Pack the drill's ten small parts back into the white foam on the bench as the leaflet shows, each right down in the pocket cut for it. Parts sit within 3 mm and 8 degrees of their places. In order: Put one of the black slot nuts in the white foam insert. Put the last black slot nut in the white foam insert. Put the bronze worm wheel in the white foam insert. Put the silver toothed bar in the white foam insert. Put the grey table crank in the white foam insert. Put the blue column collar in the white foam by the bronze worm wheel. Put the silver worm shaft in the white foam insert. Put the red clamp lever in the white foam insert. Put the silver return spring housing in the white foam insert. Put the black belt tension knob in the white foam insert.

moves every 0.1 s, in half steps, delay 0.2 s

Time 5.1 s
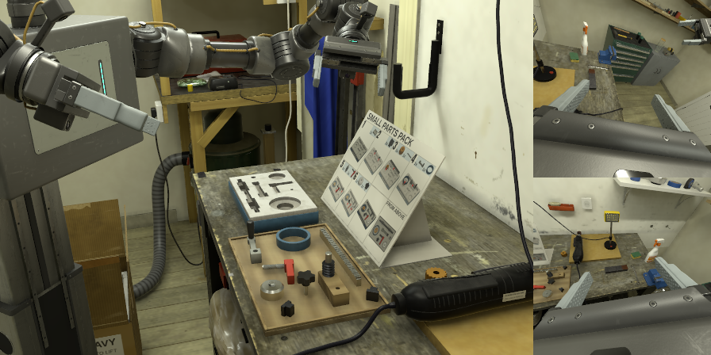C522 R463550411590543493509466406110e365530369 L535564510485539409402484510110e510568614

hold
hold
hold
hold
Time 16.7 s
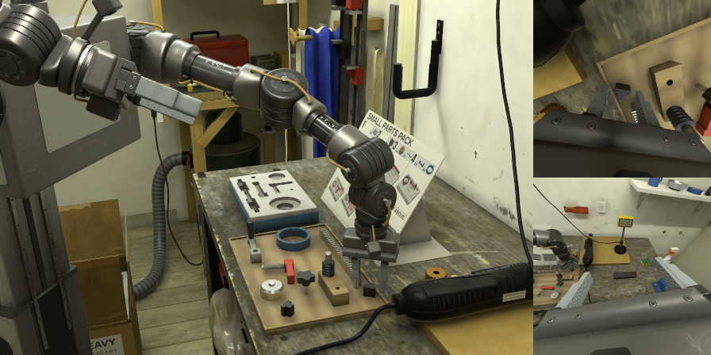C522 R476550421590543502519466408110e382530369 L547675511500600500406500533045e505578546

L501500502500500500460
L501500502500500500460
L500500500502500499460
L499500498502500499461
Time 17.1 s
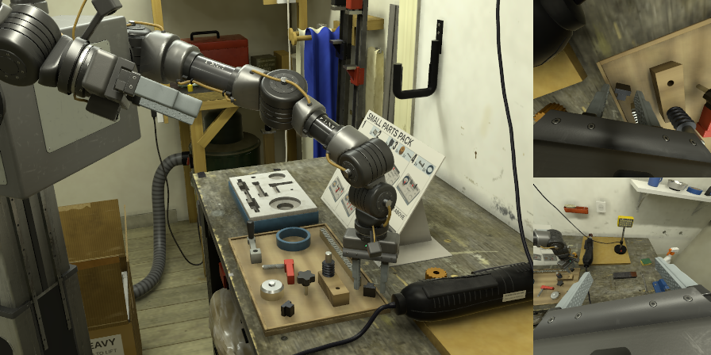C522 R475550421590543502519466408110e382530369 L548676511500600500405500533045e505578546

L499500498500500500500
hold
hold
hold
L501478502
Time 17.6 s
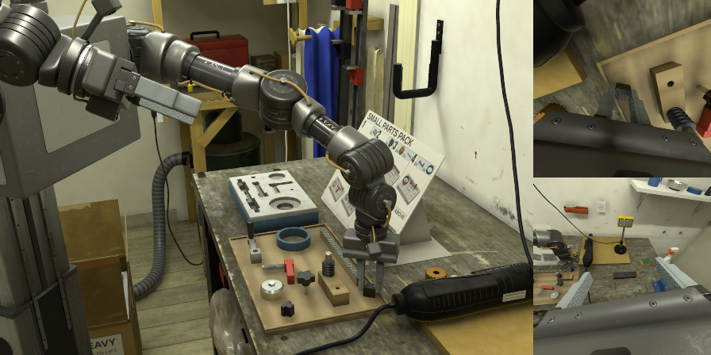C522 R475550421590543502519466408110e382530369 L548676511501600500405501533025e504578546

L501458502
L501444502
L497450499
L498466501
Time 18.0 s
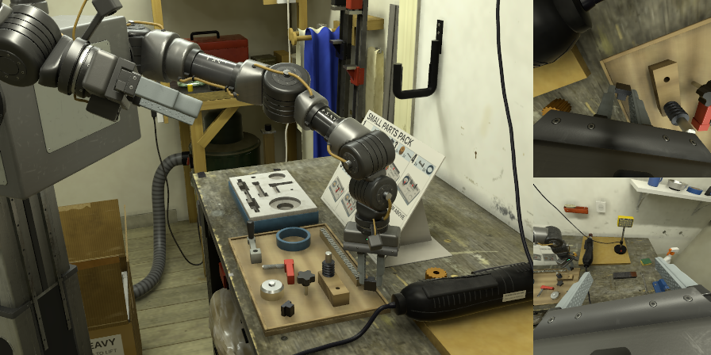C522 R476550421590543502519466408110e382530369 L548670511501600500405501533025e506575548

hold
hold
L500500500
hold
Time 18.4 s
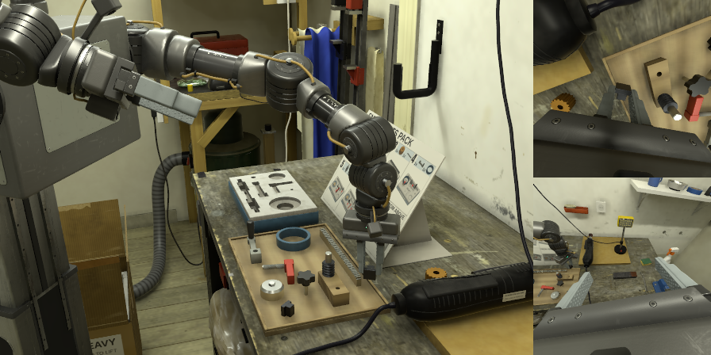C522 R475550421590543502519466408110e382530369 L547665511501600500405501533025e508570551

B500500504
B500500515
B500500532
R503500505 L502500506 B500500548
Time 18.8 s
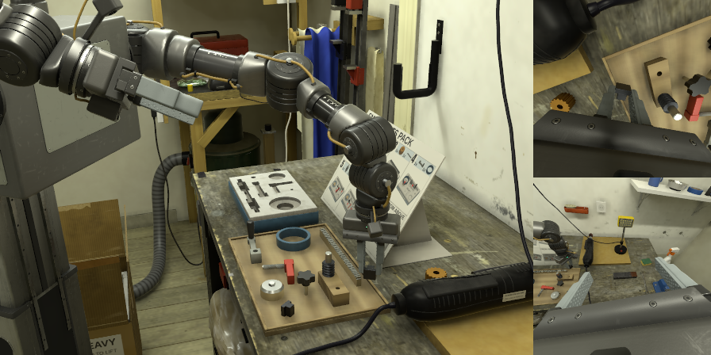C522 R476550422590543503519466408110e383530369 L547665512501600500405500532025e508570551

B500500560
R506500508 L503502508 B500500569
B500500573
B500500572
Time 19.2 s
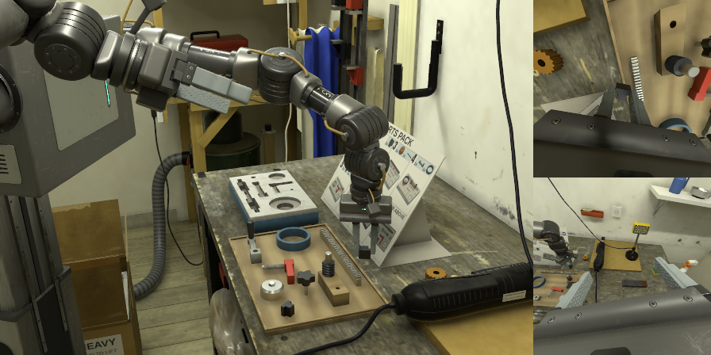C522 R493550440588543518535466413110e410530372 L548665541500600500401500516025e502570574

B500500568
B500500559
B500500548
B500500534
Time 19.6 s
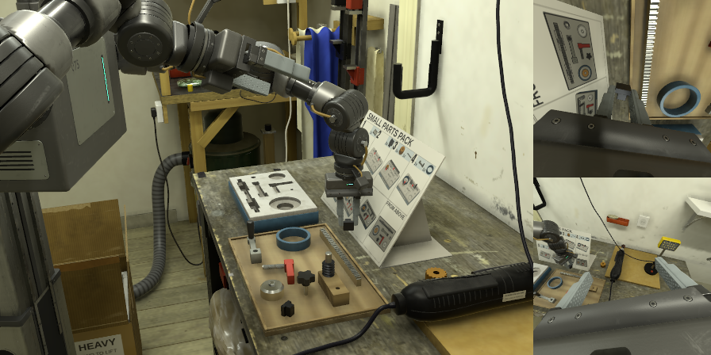C522 R506550462584543533549466420110e434530379 L542665571500600500400500498025e493570593

R498500497 L501498497 B500500516
R497498492 L500498493
hold
R498500494
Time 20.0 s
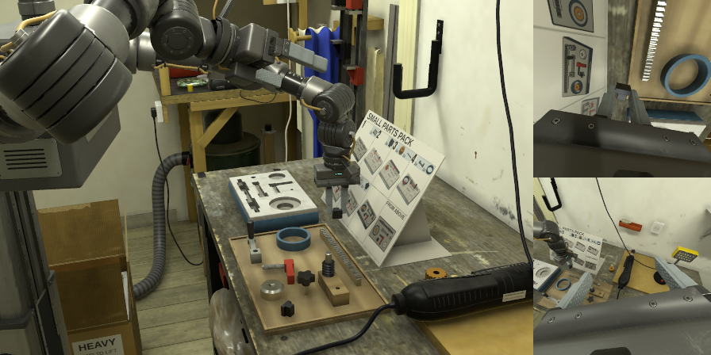C522 R511550473581543540556466424110e448530385 L538665585500600500401500490025e486570604

hold
L501500504
hold
hold
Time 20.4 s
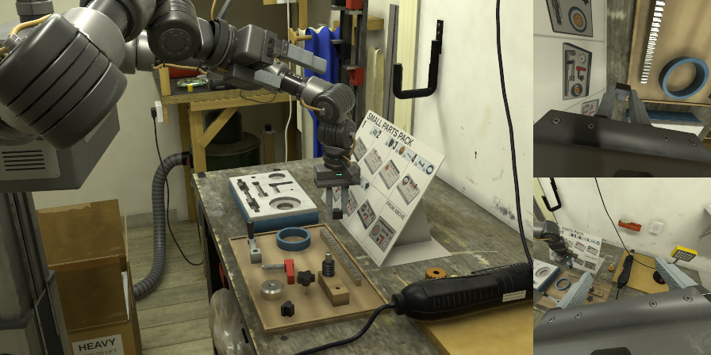C522 R510550472581543540556466424110e448530385 L538665584501600500401501490025e486570604

hold
hold
hold
L496488505500498500500
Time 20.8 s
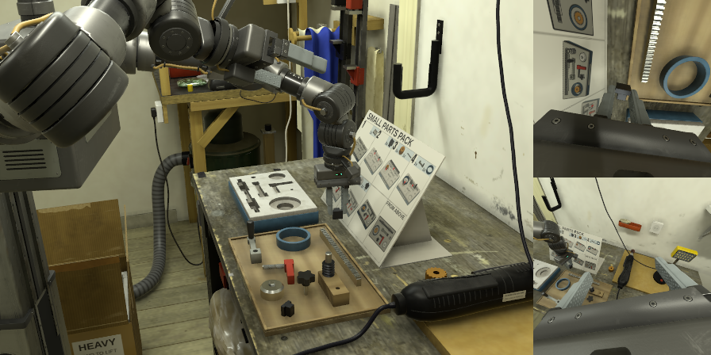C522 R510550472581543540556466424110e448530385 L538665584501600500401501490025e486570604

L492476510500494500500
L485474517500488500500
L476482521499482498500
L466492532500474500500
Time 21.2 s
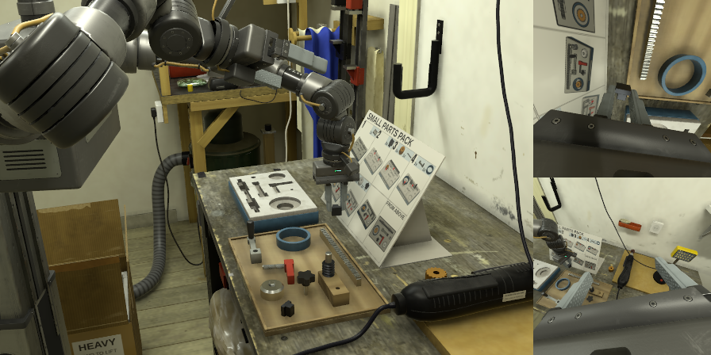C522 R511550472581543540556466424110e448530385 L537661585501600500401501486025e485568608

L459498539498470501500
L454500546498464501500
L448500552499460498500
L446500553499460498500
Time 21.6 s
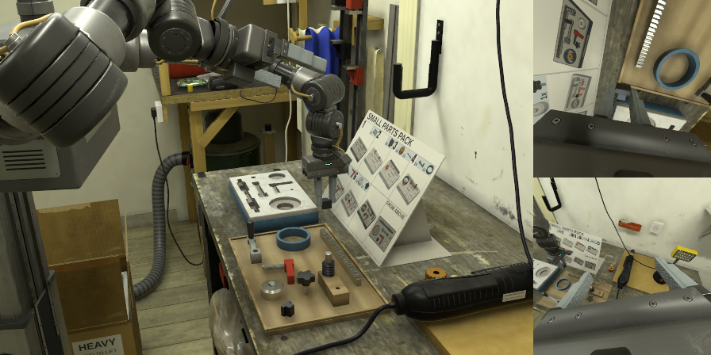C522 R511550472581543540556466424110e448530385 L530660592501600500405501469025e483567619

L445500554499458498500
L446500553500458500500
L448500552500460500500
L448500552500460500500
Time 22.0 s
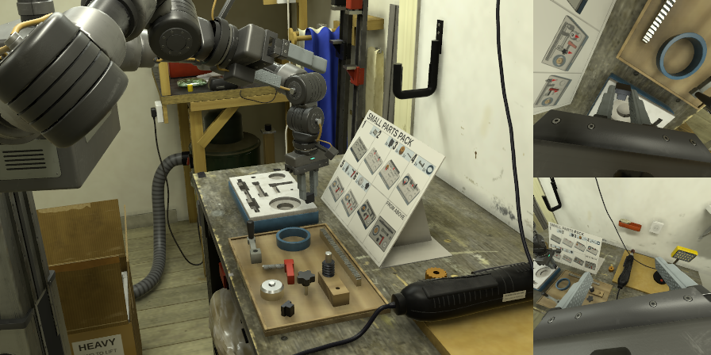C522 R510550472581543540556466424110e448530385 L519660602503600500418502443025e476569636

L447500550500460500500e461488557
L446500553500458500500e460484556
L446498553500458500500
L446500553500458500500
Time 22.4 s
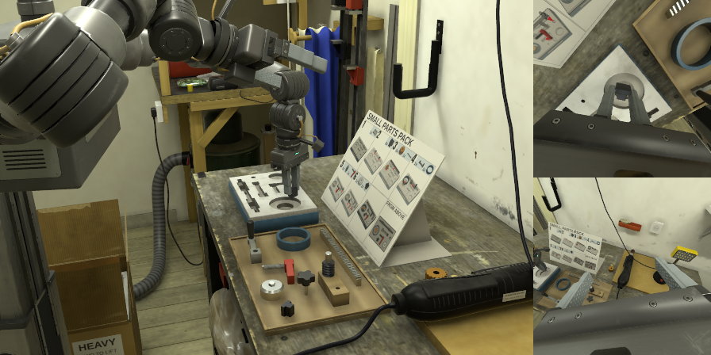C522 R511550472581543540556466424110e448530385 L509661613503600501438502422025e467569649

L445500551502460499500
L446500553502460499500
L446500553502458499500
L448500552500458500500
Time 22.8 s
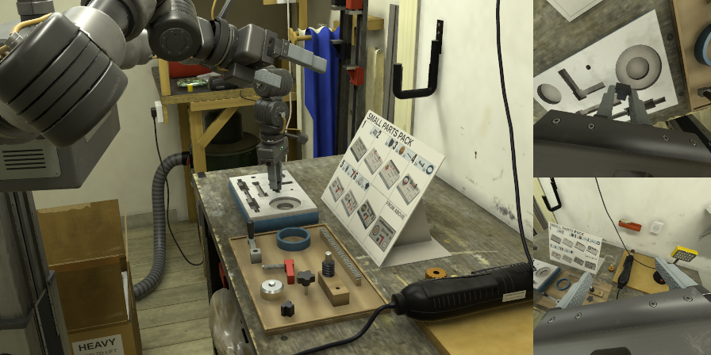C522 R511550472581543540556466424110e448530385 L498661623503600502463503407025e458568660

L445500551500460500500
L448500552500460500500
L450500551502460499500
L452500547502462499500
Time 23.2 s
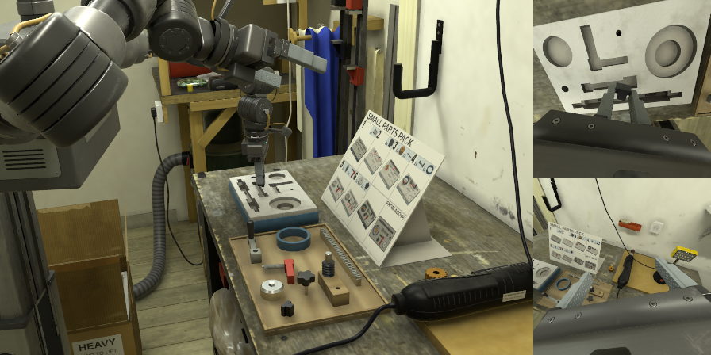C522 R511550472581543540556466424110e448530385 L487661634503600503491504400025e447568669

L457500541502468499500
L466504532500474500500
L473510525500480500500
L482520517501486502500
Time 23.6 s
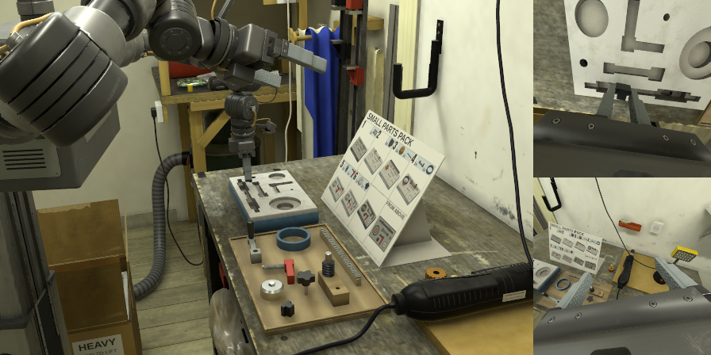C522 R510550472581543540556466424110e448530385 L478661643503600505516504401025e436567675

L489524509
L498518504500498500500
L500510500
hold
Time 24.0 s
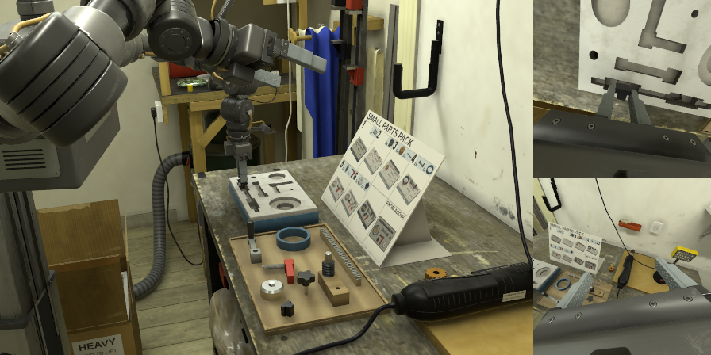C522 R511550472581543540556466424110e448530385 L475665646502600505525505403025e432568677

hold
hold
L500502500
L498506501501498497500
L498510501
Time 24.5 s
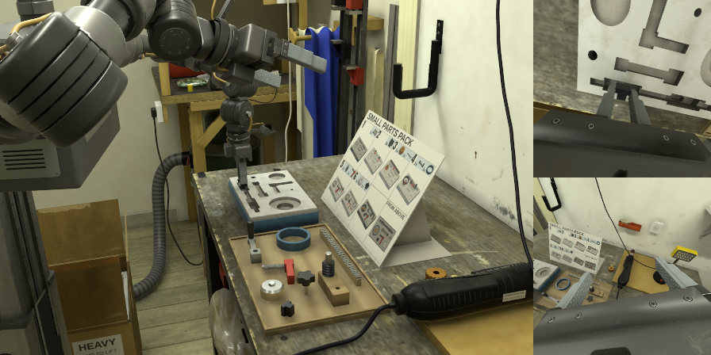C522 R510550472581543540556466424110e448530385 L474666646502600505525505403025e432568677

L498512501
L498512501
L500512500
L500512500
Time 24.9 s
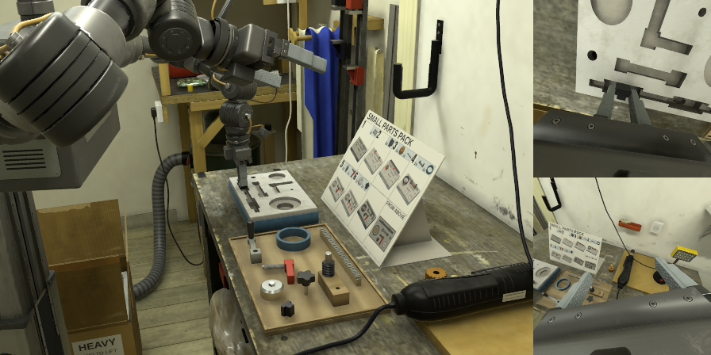C522 R510550472581543540556466424110e448530385 L474668646503600505526505403025e432570677

L499512498
L500510500
L500510500
L501512502
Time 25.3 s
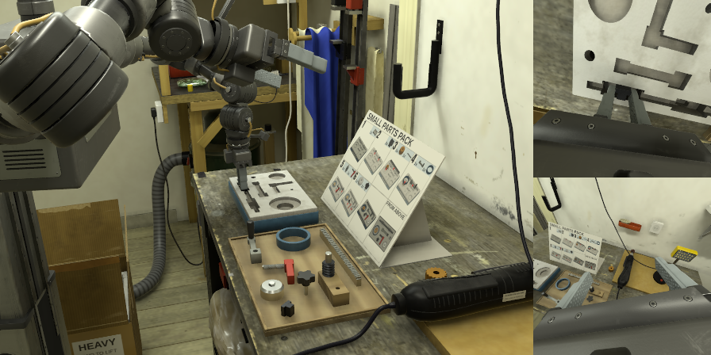C522 R511550472581543540556466424110e448530385 L474670646503600505526505403025e432571677

L500512500
L500510500
L499508498
L498506497
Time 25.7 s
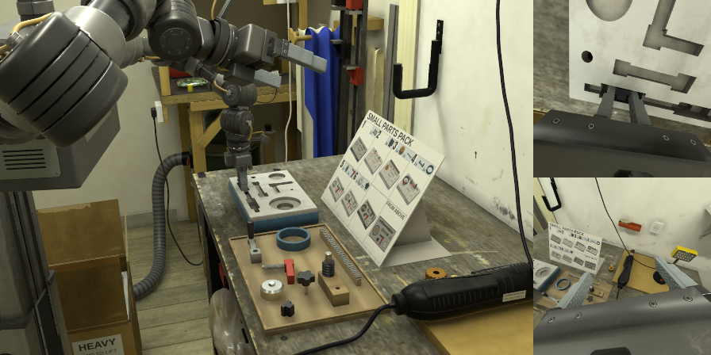C522 R511550472581543540556466424110e448530385 L474673646503600505526505403025e433572676

L498506497498500501500
L498508497497500502500
L500510500495500503500
L501508502494500502500e504494499
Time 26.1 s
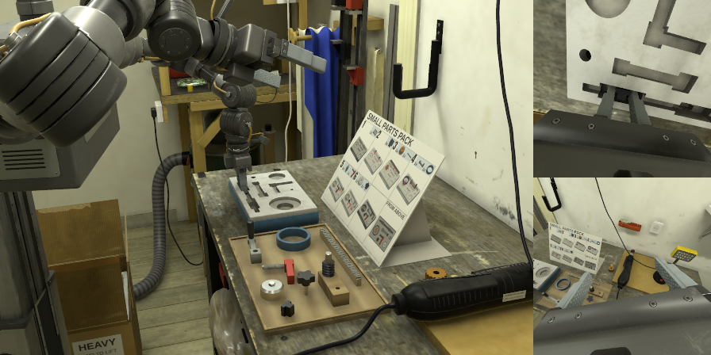C522 R510550472581543540556466424110e448530385 L474674646503600505526504403025e433572676

L501508502494500502500e504494499
L501508502496500501500e500500500
hold
hold
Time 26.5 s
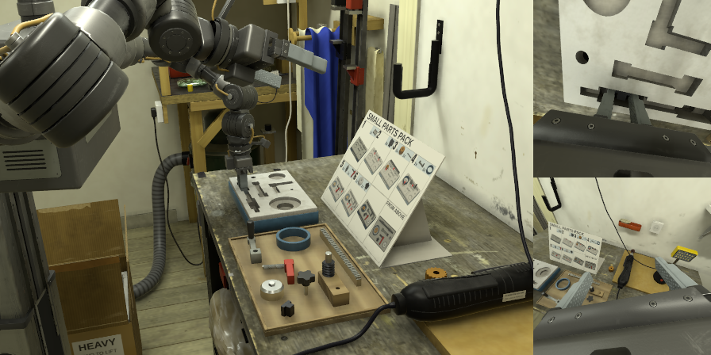C522 R510550472581543540556466424110e448530385 L474676646501600501526501403025e433572676

hold
L501500502
hold
hold
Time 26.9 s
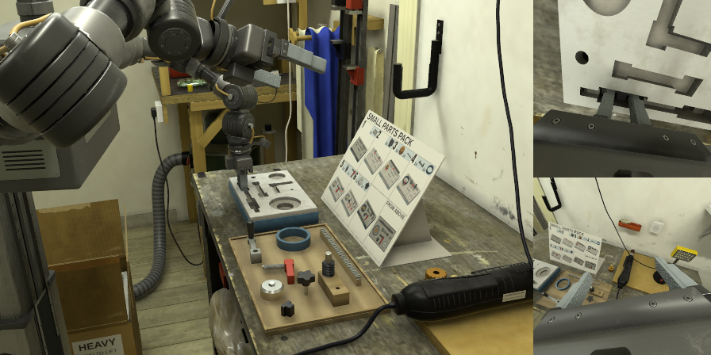C522 R510550472581543540556466424110e448530385 L474676646501600500526500403025e433572676

hold
hold
L500500500500500500500
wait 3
L500500500500500500515
L500500500500500500510
hold
hold
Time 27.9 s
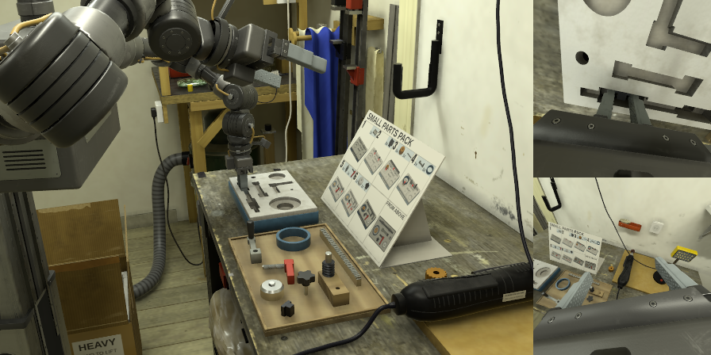C522 R510550472581543540556466424110e448530385 L474676646501600500525500403035e433572676

hold
hold
L500480500
L500462500
L500448500
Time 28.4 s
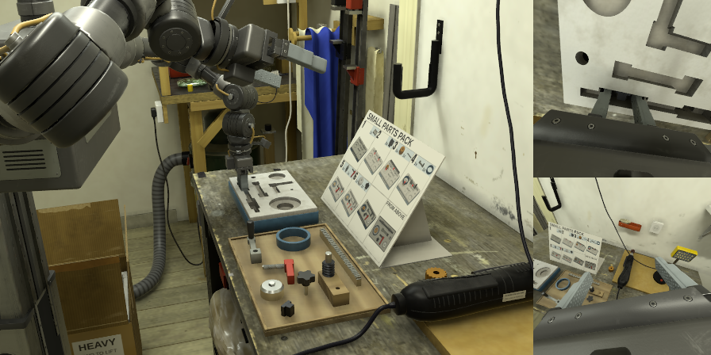C522 R511550472581543540556466424110e448530385 L474676646501600500525500403035e433572676

L498450501
L500466500
hold
hold
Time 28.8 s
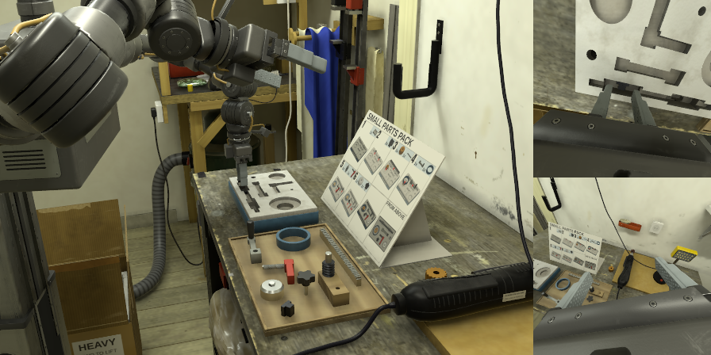C522 R510550472581543540556466424110e448530385 L474665646501600500525500403035e431567678

hold
hold
B500500495
B500500482
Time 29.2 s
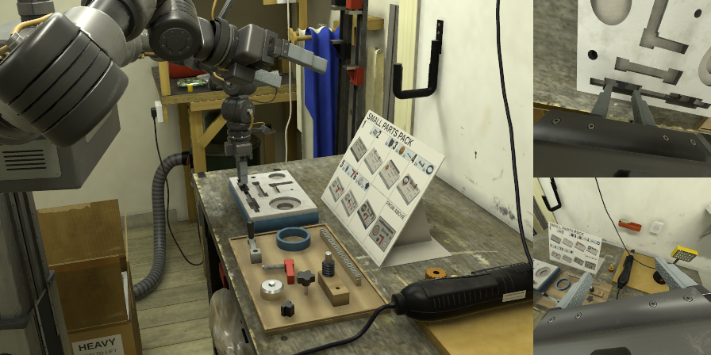C522 R511550472581543540556466424110e448530385 L474665646501600500525500403035e431567678

R499500498 B500500464
R498500494 L502498496 B500500447
B500500439
L501498494 B500500437
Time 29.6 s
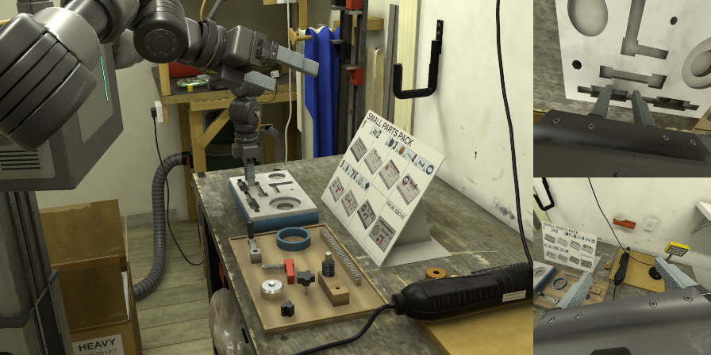C522 R506550464583543534550466421110e441530382 L482666640501600500519500402035e438567675

B500500444
B500500456
B500500475
R502500506 L499502506
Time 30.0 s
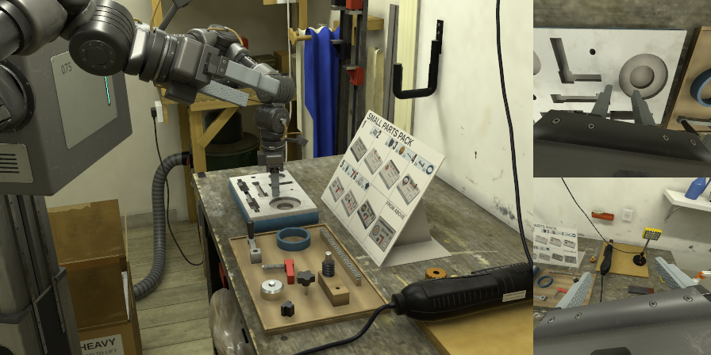C522 R493550440588543519535466413110e410530372 L501665618501600500501500400035e467568660

R504500507 L499502506
hold
hold
hold
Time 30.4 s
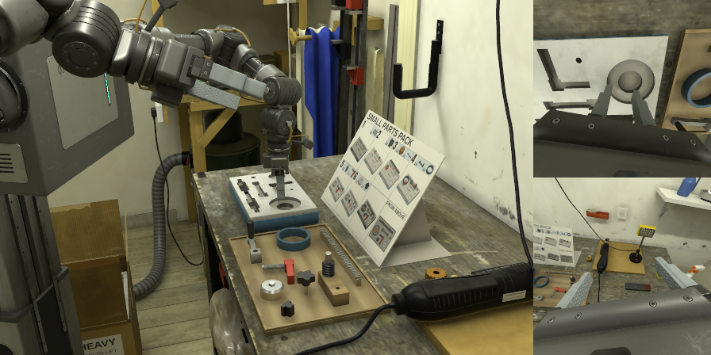C522 R492550440589543517534466412110e408530372 L503665617501600500499500400035e469567658

hold
L500490493501502497500
L501482483503502493500
L501482466503506486500
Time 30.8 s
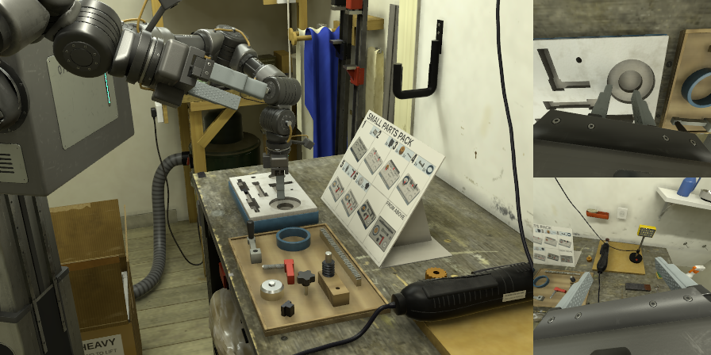C522 R492550439589543517534466412110e409530372 L502665616501600500499500400035e469567659

L499490448504508481500
L497496427505512475500
L499498409504514473509
L499500395501516473500
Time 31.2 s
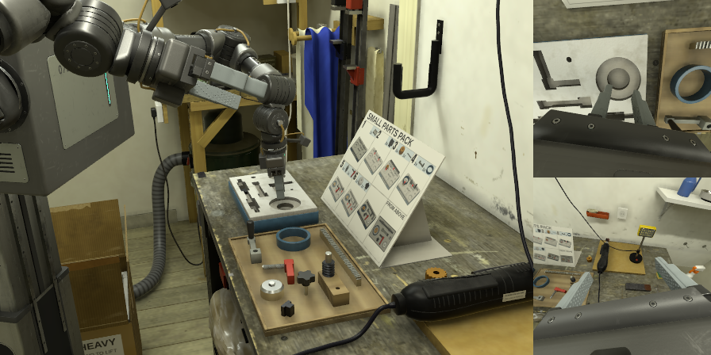C522 R492550440589543517534466412110e409530372 L502662609512599502495503400035e470567657

L501502386498518475500
L500502382496520479500e560528417
L501500384494520484500
L501498384493520490500
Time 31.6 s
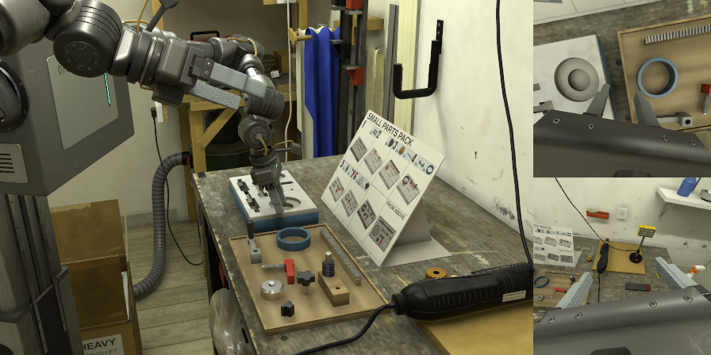C522 R492550439589543517534466412110e409530372 L503662587530595500484505401044e480573647

L499500380494520494500
L500500382493518497500
L499500383494520499500
L499498383495520503500
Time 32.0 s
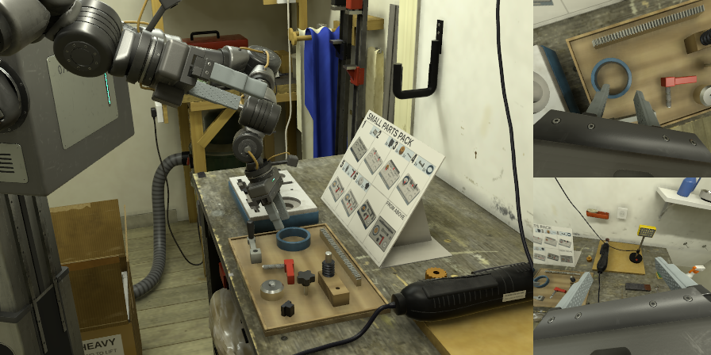C522 R492550439589543517534466412110e409530372 L503662564535593492470503404044e491578629

L499498383496520505500e531498402
L500498382500518507500e534478386
L501500384502518511500e527474383
L500498382504520514500
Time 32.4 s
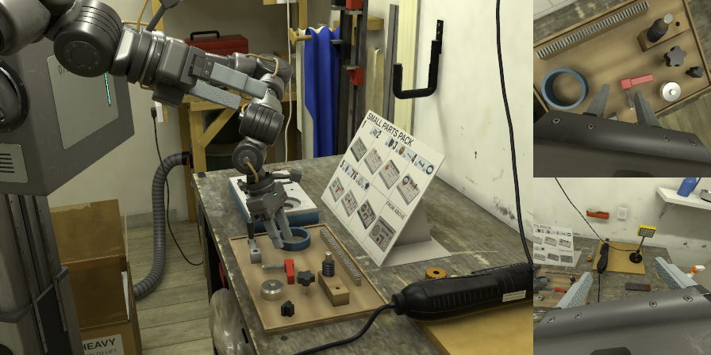C522 R492550439589543517534466412110e409530372 L503662540532594484458499409044e498581609

L500498385508520516500
L499500390513518520500
L499500395516516523500e494468362
L500508411517514522500e485470370
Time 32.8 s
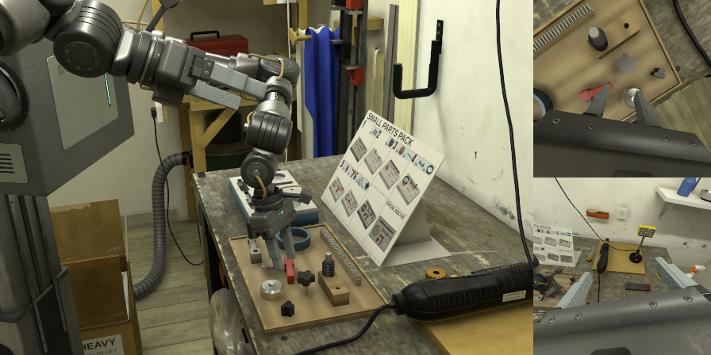C522 R492550439589543517534466412110e409530372 L503663513518598487445499417044e502576579

L501516427518512519500e475486380
L498528451514508514500e472508411
L499530467509504511500
L500524486
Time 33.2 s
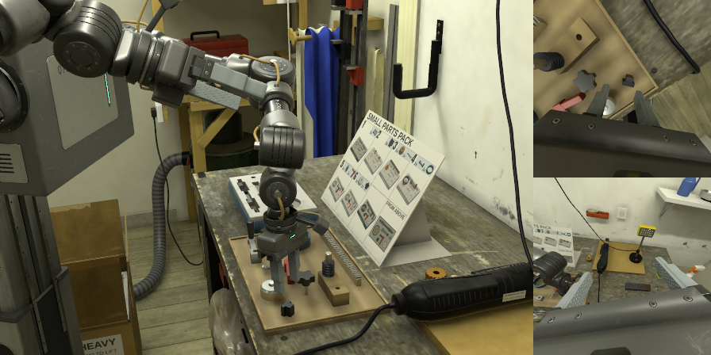C522 R492550439589543517534466412110e409530372 L503665499504600497439500421044e499573559

L501512497501502502500
hold
hold
hold
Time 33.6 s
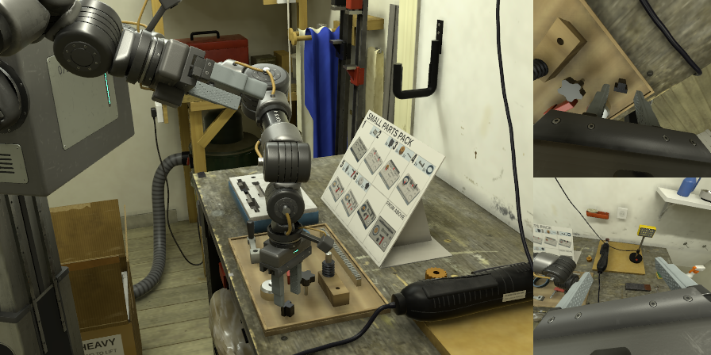C522 R492550439589543517534466412110e409530372 L503669496500600500437500422044e495575550

hold
L503510501
L504522502
L502530503
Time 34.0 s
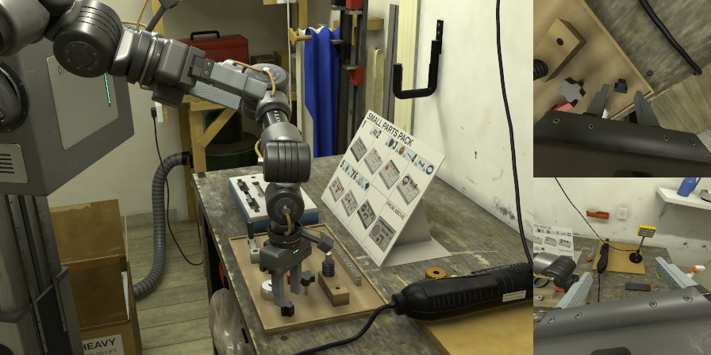C522 R492550439589543517534466412110e409530372 L503669495500600500437500422044e495575550

L501528502
L500520500
L499512498500502500500
hold
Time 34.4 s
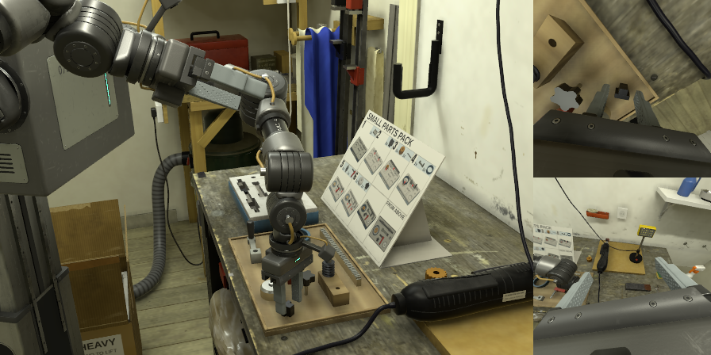C522 R492550439589543517534466412110e409530372 L504675496500600500437500422044e494578549

hold
hold
L499500503499500498460
L498500501499500498460
L500500500500500500460
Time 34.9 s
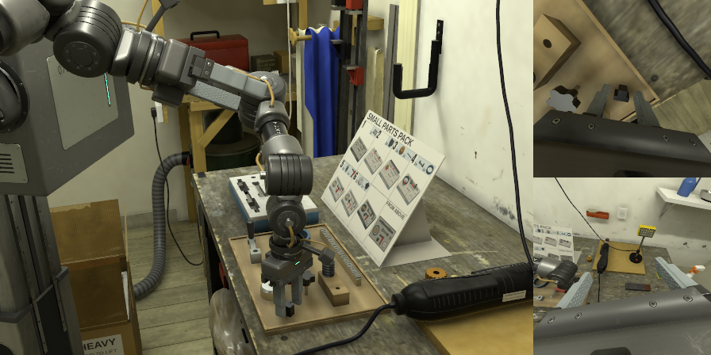C522 R492550439589543517534466412110e409530372 L503676496500600500436500423044e494579549

L500498500500500500472
hold
L500500500
L500500500
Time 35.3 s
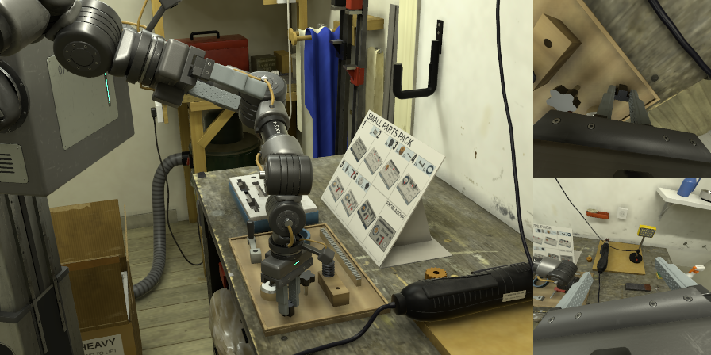C522 R492550439589543517534466412110e409530372 L503676496501600500436500423025e494579549

hold
hold
L498482501
L499462506
L497436514495496496500
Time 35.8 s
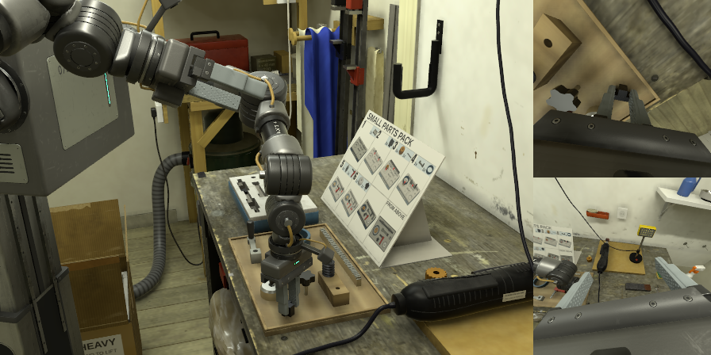C522 R492550439589543517534466412110e409530372 L503676496501600500436500423025e494579549

L497422528492492491500
L492434546487490487500
L490460564484486484500
L485484582482482481500
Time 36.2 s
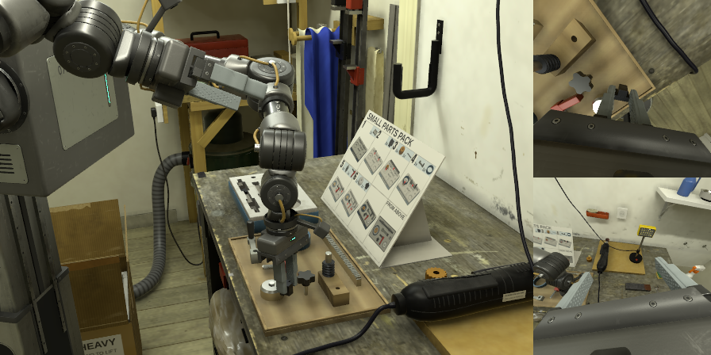C522 R492550439589543518534466412110e409530372 L503662499505600495439500421025e498573557

L484494595481478479500
L479502605483476482500
L480502610487476484500
L480502610491476487500e494506595
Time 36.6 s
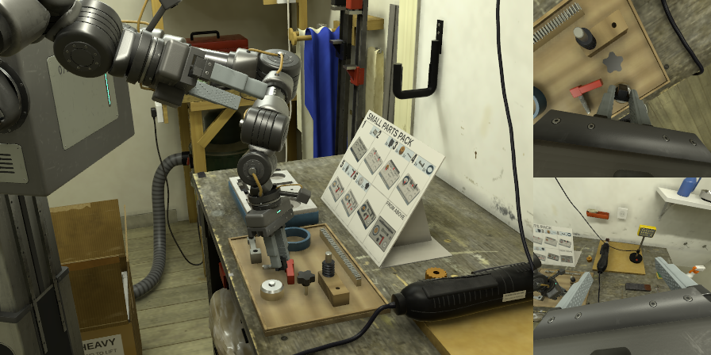C522 R492550439589543518534466412110e408530372 L500659516521597485450497413025e503572579

L481500612493476490500e490496589
L481500612496474493500e492478578
L480500610499474496500e492478568
L480500610501474497500e486482565
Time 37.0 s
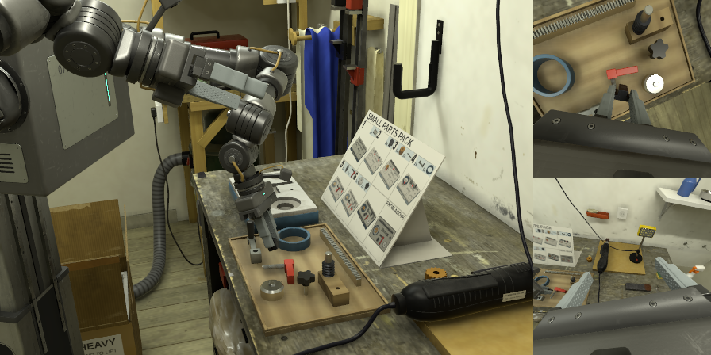C522 R492550439589543517534466412110e409530372 L496659539532593483465494406025e501574600

L481502612503474501500e480490574
L484500612504474502500e474490580
L481500612505474504500e467494584
L481500612506474506500e462490591
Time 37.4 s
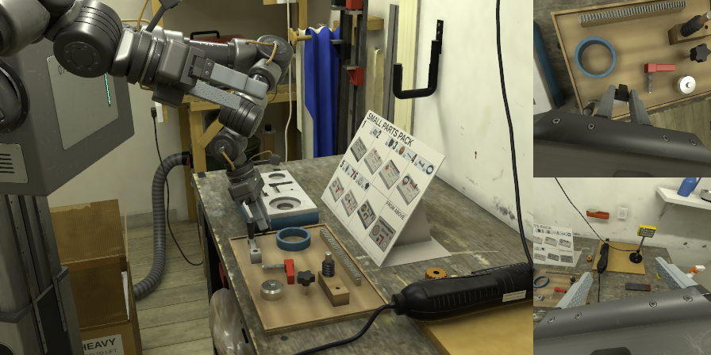C522 R492550439589543518534466412110e408530372 L491659564535593490485495401025e497570619

L479502613506474508500e450486601
L481502612504474514500
L480500610502474521500
L482500606498476523500
